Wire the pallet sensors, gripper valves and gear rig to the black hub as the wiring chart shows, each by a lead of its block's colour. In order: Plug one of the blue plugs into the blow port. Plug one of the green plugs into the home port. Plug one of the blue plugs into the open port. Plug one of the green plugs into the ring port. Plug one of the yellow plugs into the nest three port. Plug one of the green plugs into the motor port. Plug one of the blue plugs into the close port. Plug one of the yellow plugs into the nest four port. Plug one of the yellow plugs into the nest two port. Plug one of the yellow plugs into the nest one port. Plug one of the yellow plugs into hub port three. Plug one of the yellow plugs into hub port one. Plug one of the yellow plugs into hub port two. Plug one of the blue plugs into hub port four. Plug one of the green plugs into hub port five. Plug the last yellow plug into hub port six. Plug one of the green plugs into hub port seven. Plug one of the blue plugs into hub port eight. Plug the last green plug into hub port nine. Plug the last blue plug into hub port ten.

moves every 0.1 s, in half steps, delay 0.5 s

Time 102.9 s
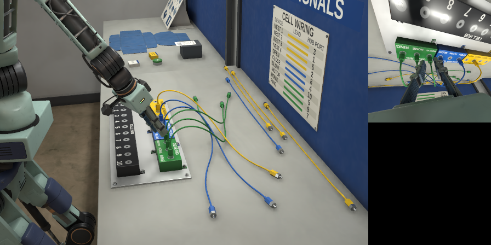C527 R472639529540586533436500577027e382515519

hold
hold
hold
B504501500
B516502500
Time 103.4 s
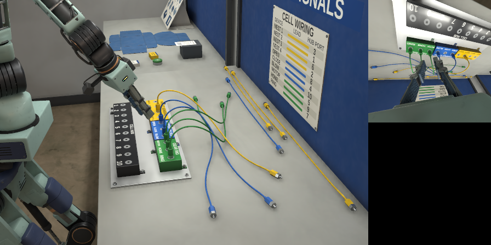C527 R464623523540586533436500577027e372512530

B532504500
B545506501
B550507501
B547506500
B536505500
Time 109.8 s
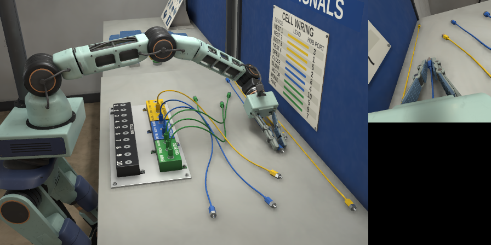C527 R567660539527550418405500468015e475586568

R480420421537502500500
R470446406541504499500
R456474408545506500500
R426490447548506501500
R398492495550506503500
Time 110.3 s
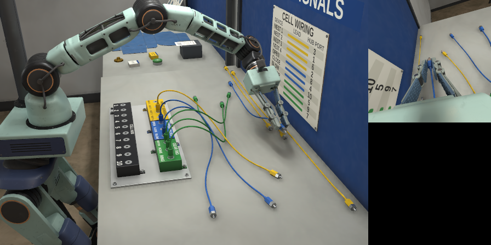C527 R564633525528565430405507470015e468558553

R385492535550506505500
R389496554551508507500
R391498562552508511500
R391494562552508513500
R391494562552508513500e425470468
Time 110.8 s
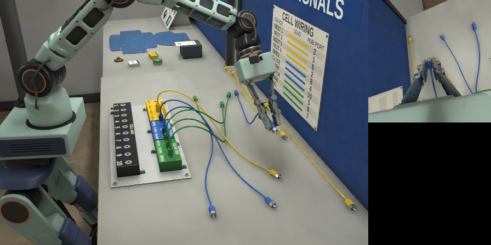C527 R548627511526587458404518478015e449534529

R392494564552510513500
R392494564549508515500
R392494564547506516500
R391494562542506515500
R391492562539504516500
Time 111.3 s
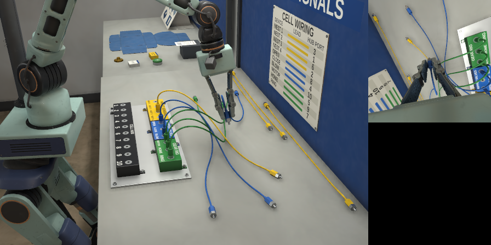C527 R518626527519598500402519494015e425521521

R389494563534504515500
R395500559530502514500
R408524548521500510500
R428552533512500506500
R463572519
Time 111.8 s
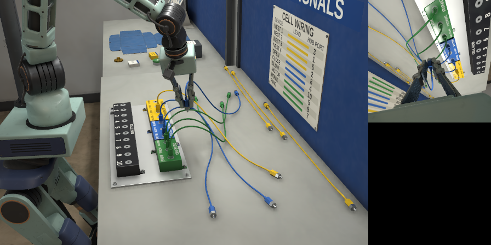C527 R486624545509591540400506507015e408514524

R498578509
R519562504
R523536503
R515516503
R509506502
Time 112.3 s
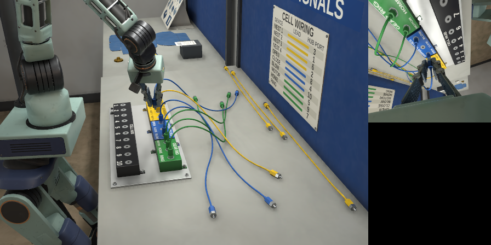C527 R469636554505586551400500509015e403513528

hold
hold
R500500500
hold
hold
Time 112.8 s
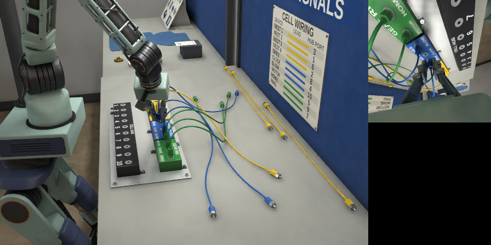C527 R473643554504586551400500509015e412517516

R506506501500498498500
R511512502
R511516502500500498500
R506514501
R502512500500500498500
R502512500
R500516500
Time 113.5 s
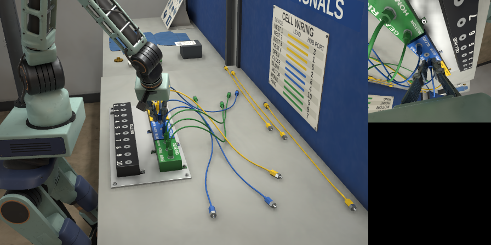C527 R474645555505586551400501508015e413518515

R498518500
R500522500
R500526500
R500522500
hold
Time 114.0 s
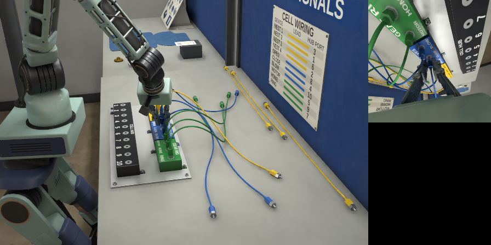C527 R475649555506586551400502508015e416520512

R500506500
R500498500
R500496500
hold
hold
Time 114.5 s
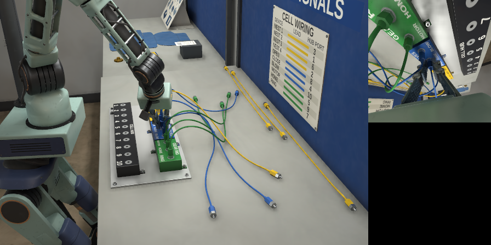C527 R475651555506585552400502508015e418522509

hold
R500496498502500500511
hold
hold
hold
hold
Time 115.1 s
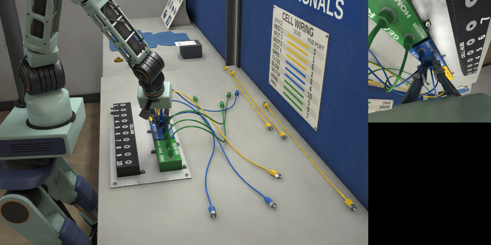C527 R475651555506586550400502508015e418521510

hold
R501492494
R498476484
R496454472
R495434462
R498420455498500500500
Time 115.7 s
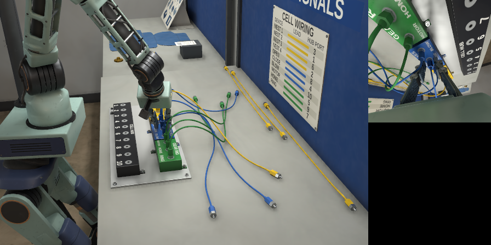C527 R475650555506586551400502508026e417521510

R505410450496500499500
R531418466490498494513
R571444498478494487500
R601474528467488481500
R610490542460486477500
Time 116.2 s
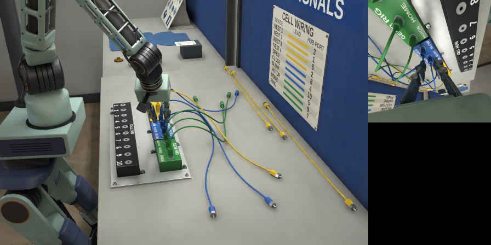C527 R474639548506586551400502508027e407515520

R607498545455486474500
R607500547450486472500
R604500548451486474500
R601500546449486477500
R599500545448486479500
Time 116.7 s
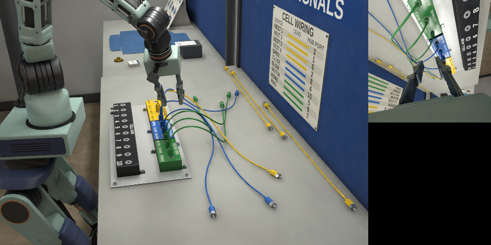C527 R490623546514593533401515501040e406513528

R603500546442484481500
R607502547436484482500
R610512548435486486500e619580587
R610524548436488488500e618602600
R601546544440490491500
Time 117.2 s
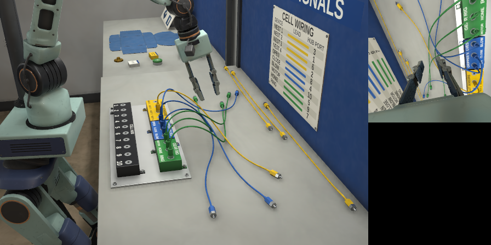C527 R518623558532595493407529477040e425519534

R590566543443492493500
R574582534450494495500
R558590528458496497500
R539578518473496498500
R525564513485496497500
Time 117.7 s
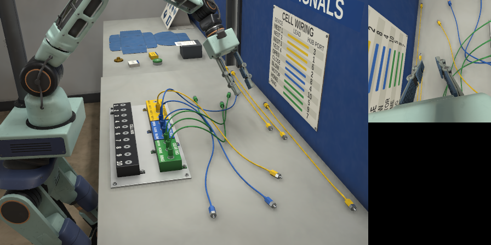C527 R546626570544574449414518452040e455542557

R513538505
R507518503498498499500
R502504501
hold
hold
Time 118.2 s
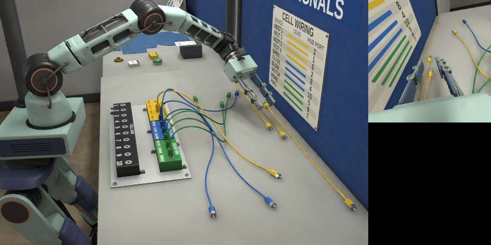C527 R562648578547551428416500446040e467575578

hold
hold
R504522501500500500496
R511542502
R511556502
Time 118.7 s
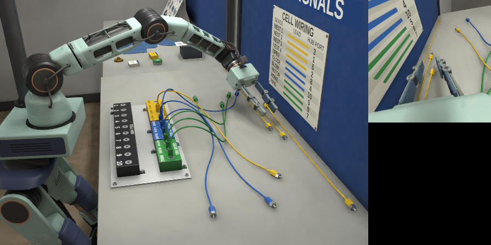C527 R563650578548550428416500445040e468577579

R504550501500500500500
R500538500
R500526500
R500514500
R500512500
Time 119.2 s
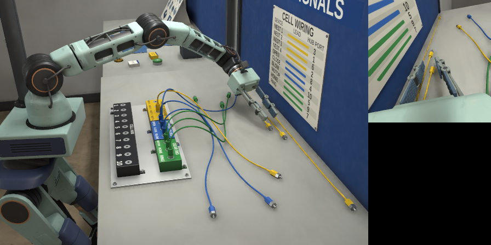C527 R565659578547550427416500445036e469584580

R500512500
R500512500500500502464
hold
R498512499501500504500
hold
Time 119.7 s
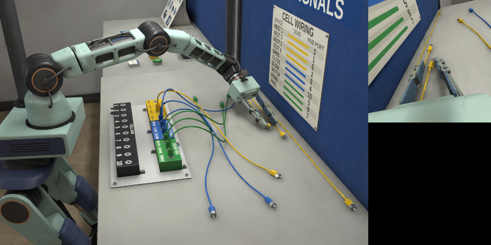C527 R565662578548549427416501445035e469588581

hold
hold
hold
hold
R495490495e504488491
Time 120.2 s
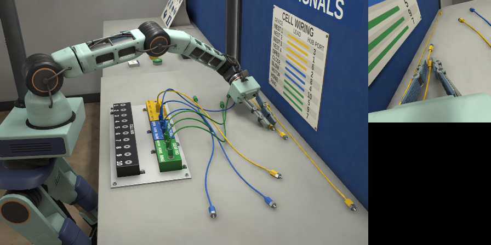C527 R565663578549549428417501445016e469588581

R493464489e502462481
R496432474504500501500
R493412461508502500500
R489402443516502500500
R486402431527502500500
R482410414535504502500
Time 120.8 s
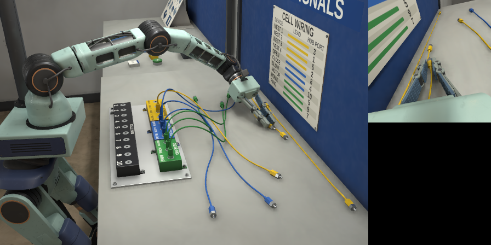C527 R565660577548550428417500445015e469585580

R479424402540506503500e454388381
R477452392542506505500e451410378
R471472386546508504500e443424380
R448486399548508505500
R421494426549510509500
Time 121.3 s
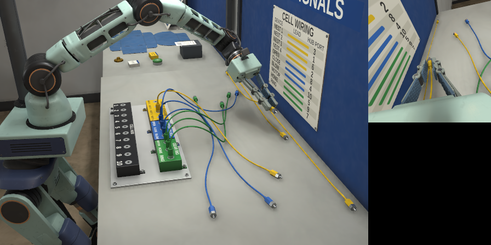C527 R561633558547565440416513448015e463552560

R396494477552512511500
R387494526550512513500
R384494556551512515500
R386496566550512519500
R386496567550514521500
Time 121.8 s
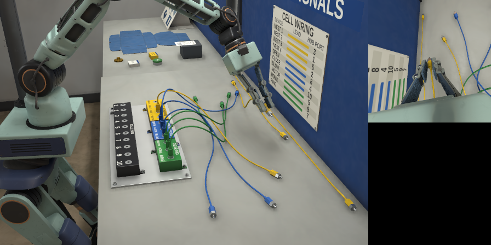C527 R549627534541585467412528461015e445531530

R388494567548514522500
R386494567547512524500e440484479
R384492568543510525500e443486486
R386492567540508523500
R388492567536508522500
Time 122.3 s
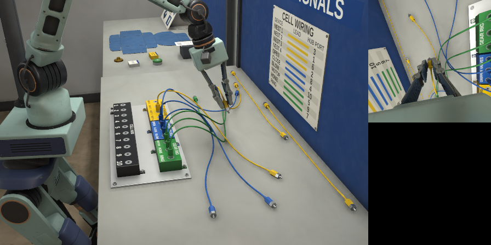C527 R519626547529596505405529486015e423519522

R399494558529506520500
R409494552523504517500e456484574
R415500549518502516500e463486624
R416522546515500511500e472496628
R423540538510500506500e481502578
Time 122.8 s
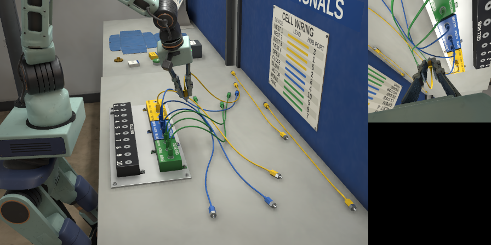C527 R488624564513592537401512504015e405514523

R453548519505500505500e507500468
R491546506e535502369
R508546500502500500500e552514350
R513544503e557522392
R520540508e556524434
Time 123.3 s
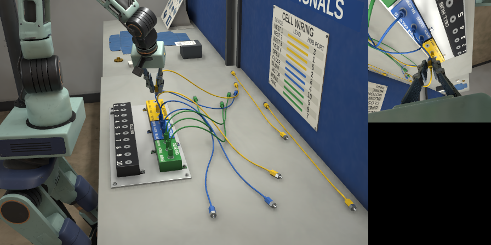C527 R466629576505586550400501509015e396512550

R524530505
R516516500
R506506501
hold
hold
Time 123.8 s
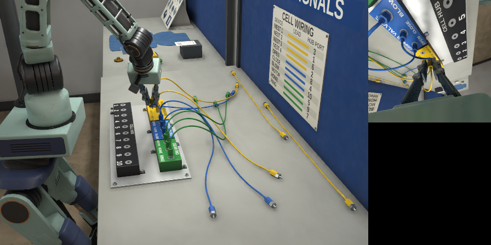C527 R467641577504586551400500509015e409516520

hold
hold
hold
R506504499
R509508496501498498500
R509510496501500496500
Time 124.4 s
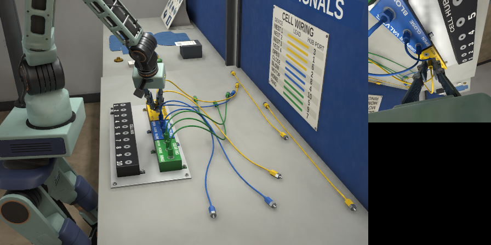C527 R469644577505586551400500509015e413517517

R505510497501500494500
R502510500499500496500
R502512500
R500516500
R500520500
R500522500
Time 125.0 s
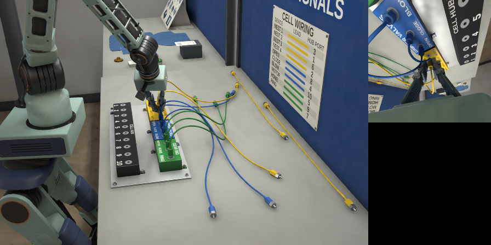C527 R470646577507585551400503508015e415519514

R500524500
R500522502
R500512500
R500506500
R500498500
